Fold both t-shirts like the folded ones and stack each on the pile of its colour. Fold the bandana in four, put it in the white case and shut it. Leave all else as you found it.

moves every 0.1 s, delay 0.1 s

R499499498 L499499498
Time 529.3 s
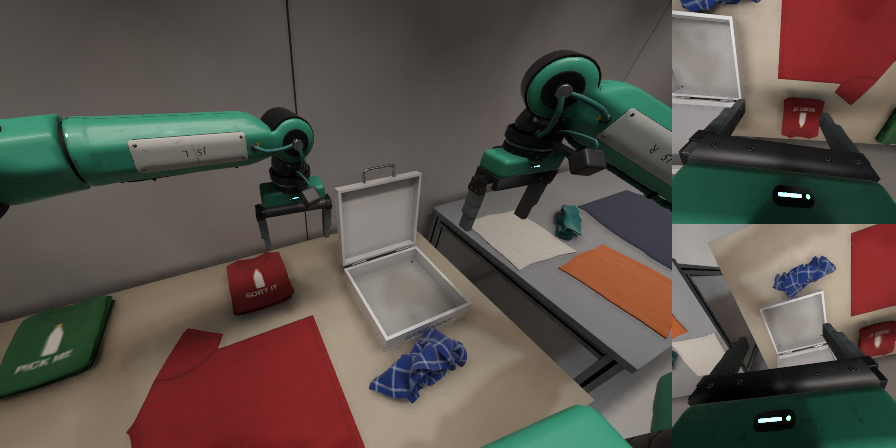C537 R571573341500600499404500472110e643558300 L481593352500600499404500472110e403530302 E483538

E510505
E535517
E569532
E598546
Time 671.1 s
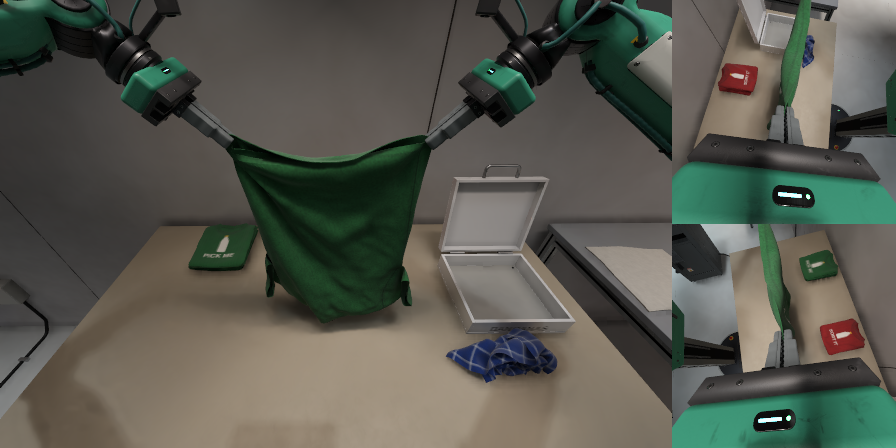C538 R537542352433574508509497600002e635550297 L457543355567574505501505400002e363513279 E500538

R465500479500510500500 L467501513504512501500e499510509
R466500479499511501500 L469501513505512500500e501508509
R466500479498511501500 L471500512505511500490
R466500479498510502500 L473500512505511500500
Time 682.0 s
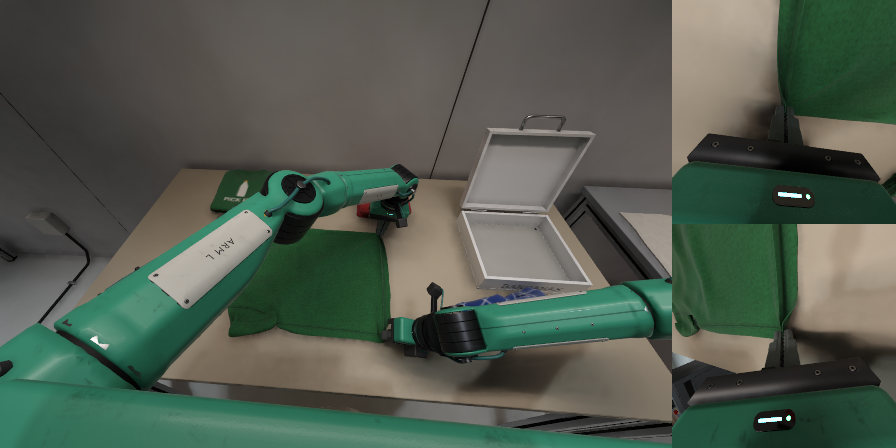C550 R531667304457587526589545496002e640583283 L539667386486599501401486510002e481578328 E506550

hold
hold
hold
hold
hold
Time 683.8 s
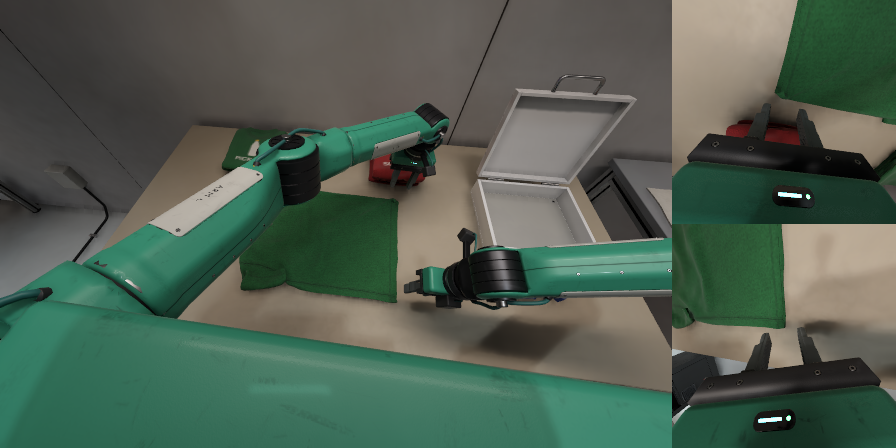C555 R546648304470593521595531500039e647563276 L548648386491600502401491505039e480580331 E508555

R508484519500484491500 L470481504500486496500
R508486518500484491500e490471514 L471482504500486496500
R506487519500484492500e487474515 L469484505500485497500
R504489520500484492500e487476515 L467486506500485497500
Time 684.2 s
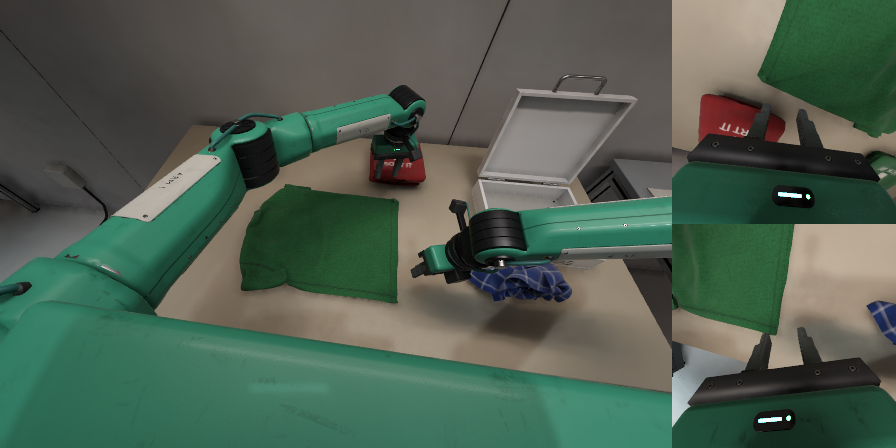C555 R550641312478596515596518522039e643550281 L536640388496600501401497485039e460578339 E508555

R504491521500484493500e487483513 L466488506500485498500
R504491521500484493500e488485512 L467489506500485498500
R503493521500483494500e488488512 L467491506500485499500
R503494522500483494500e487490513 L466491506500484499500
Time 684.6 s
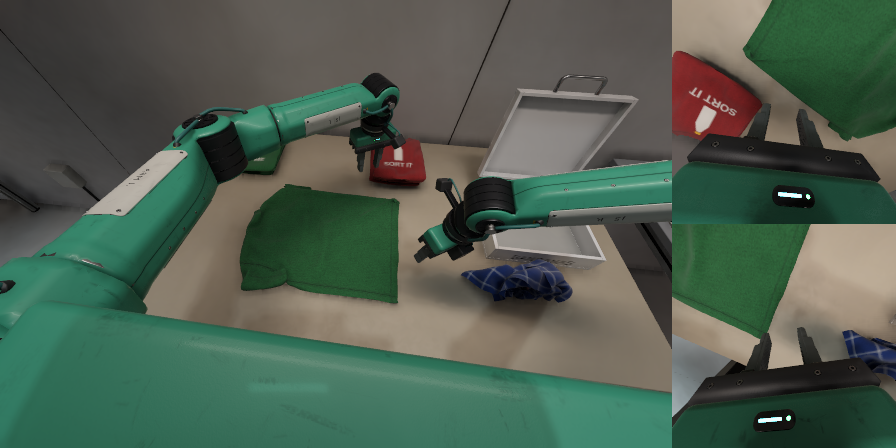C555 R553638321485598510589509544039e639542286 L523636391499600501407500463039e445577341 E508555

R503496522500483494500e487492513 L464493507500483499500e473504499
R502496523500483495500 L463493507500483500500
R502496523500483495500 L462494507499483500500
R502496524499483495500 L463494507500482500500
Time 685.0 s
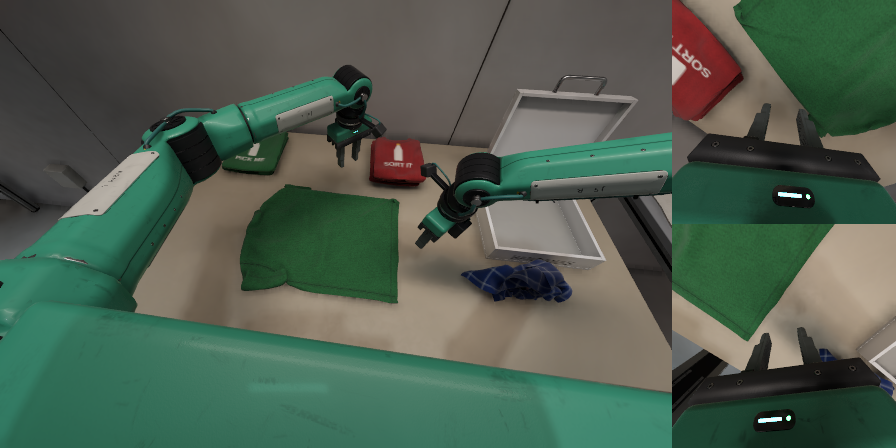C555 R554637331490599506575503566039e634538291 L508633395500600501419500441039e433578341 E508555

R502497524499484495500 L463495507500482500500
R502497523499484496500 L463495506500483500500
R502497522500484497500 L463495506500482500500
R502497523500484497500 L463495506500482500500
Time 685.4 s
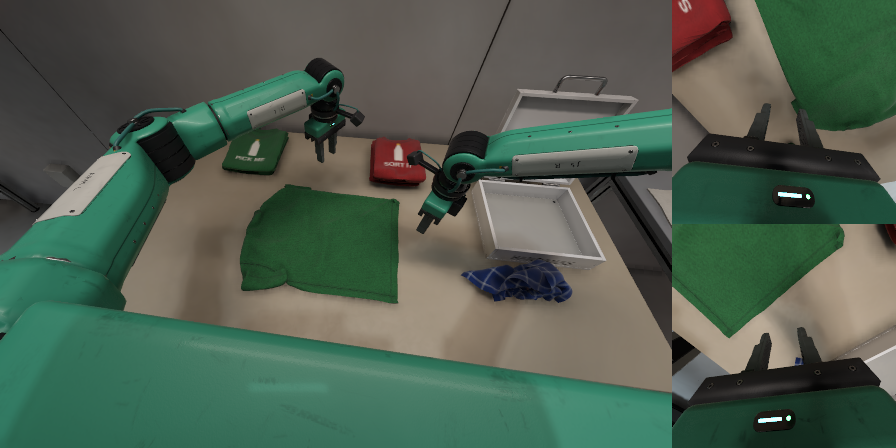C555 R556636341495600503557501582039e629537296 L493631398500600500437500422039e421577340 E508555

R501498523499484497500 L463496507500482500500
R500498523499484497500e485502513 L463497507500482500500
R501499523500485498500e487502511 L463497507500483500500
R500498523500485498500 L464497507500483500500
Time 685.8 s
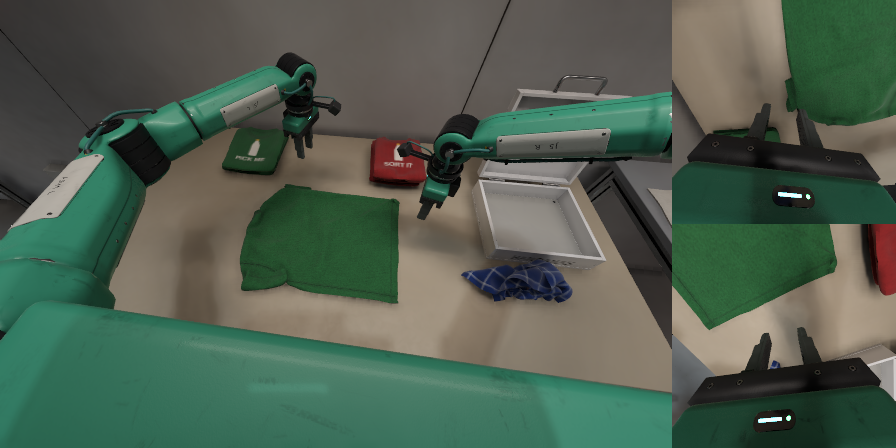C555 R556635351499600500536500593039e624538300 L477630402500600500460500408039e410577337 E508555

R500499520500486499500 L468498506500484500500
R500499517500489499500 L473499504500486500500
R500499513500492499500 L479498503500490500500
R500499508500494500500 L485498502500493500500
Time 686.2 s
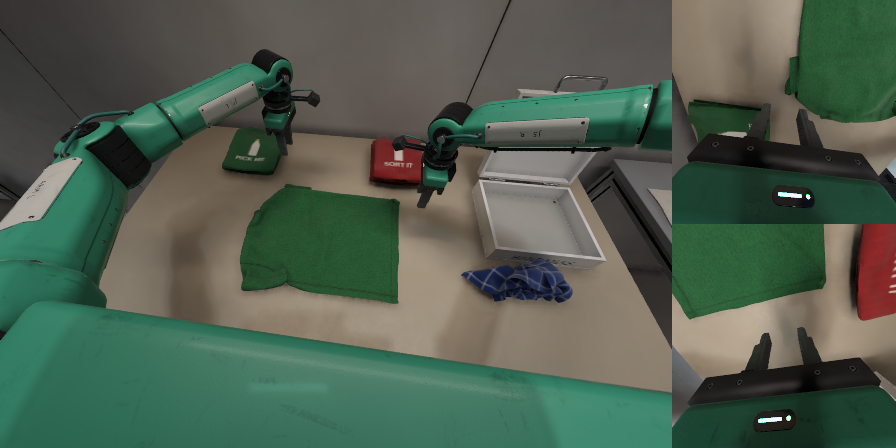C555 R556635360500600500519500598039e620540304 L464630405500600500481500402039e403577335 E508555

R500499504500497500500 L492499501
L498499499
hold
hold
hold
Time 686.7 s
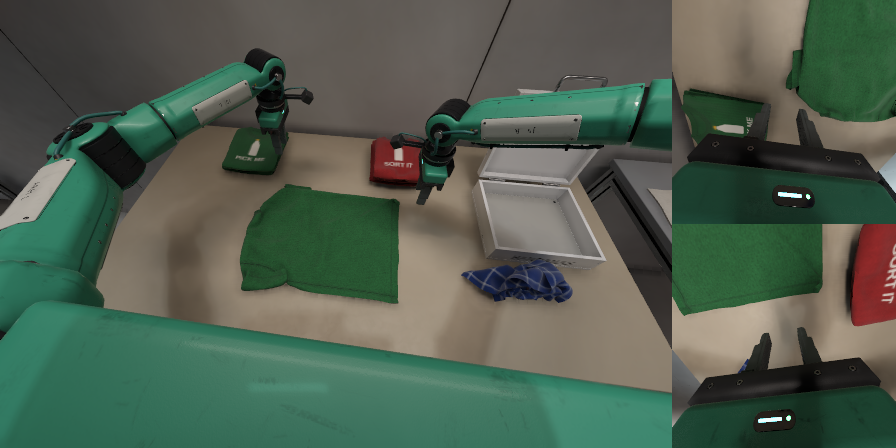C555 R556635362500600499515501599039e619540305 L461629406500600500485500401039e401576334 E508555

hold
L501499499
hold
L501499499
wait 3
B499503500
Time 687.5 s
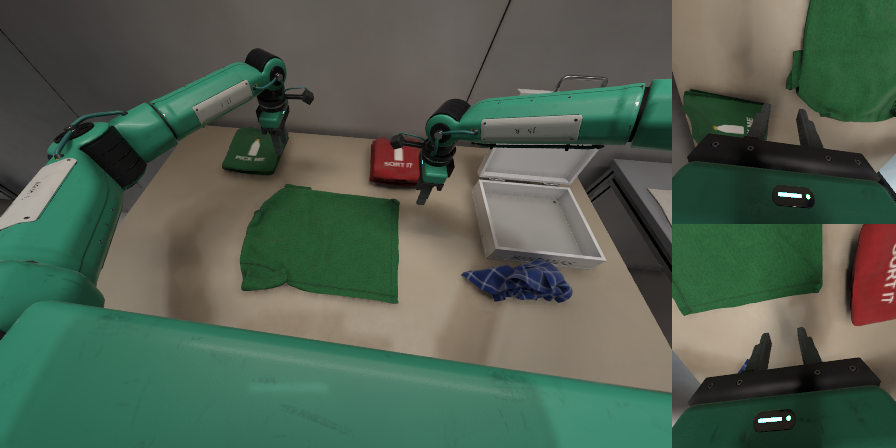C555 R556635362500600500515500599039e619540305 L462629406500600500485500401039e401576334 E508555

B497514500
B494528500
B490542500
B488552500
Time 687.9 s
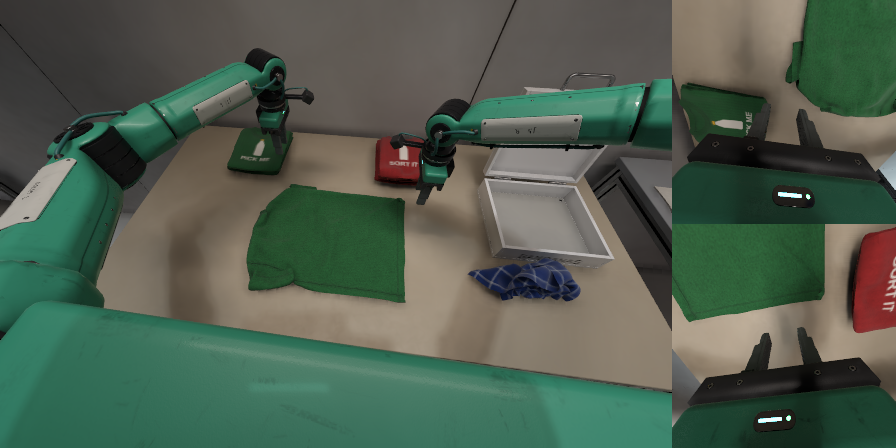C555 R555635362500600499515501599039e619540305 L461629405499600500485500401039e401576334 E508555

B487557500
B487557500
B488552500
R503500499 B490544500
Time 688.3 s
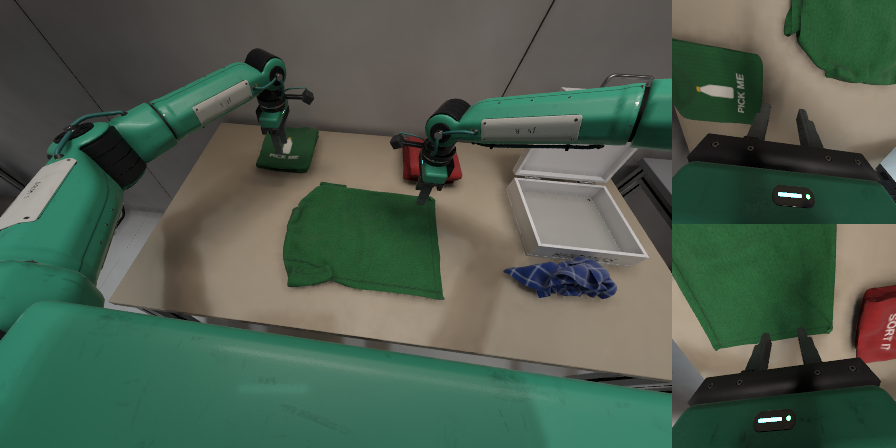C555 R557635362500600500515500599039e623540305 L462630406500600500485500401039e405576334 E508555

B492532501
B496517501
hold
hold
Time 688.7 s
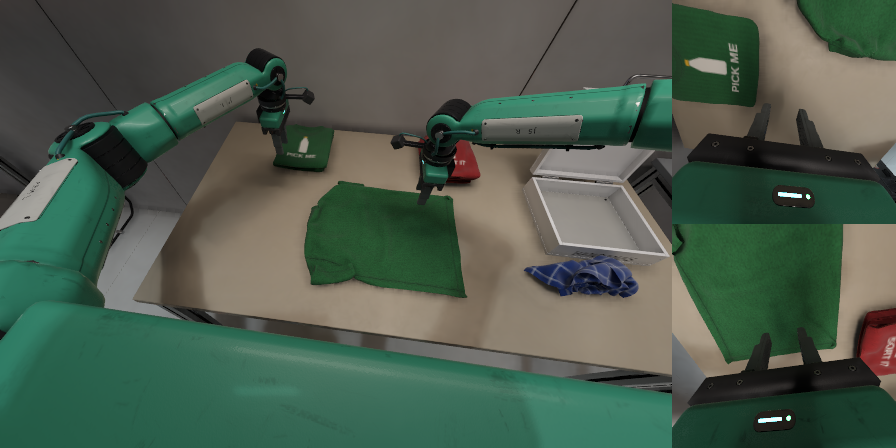C555 R558634362501600500515500599039e621540305 L463630406500600500485500401039e403577335 E508555

hold
hold
hold
hold
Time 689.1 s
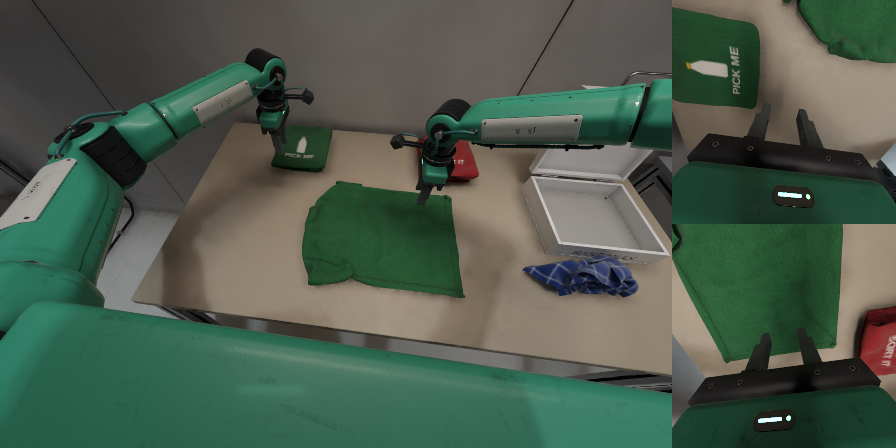C555 R556635362500600499515501599039e619540305 L462629406500600500485500401039e401576334 E508555

hold
hold
hold
hold
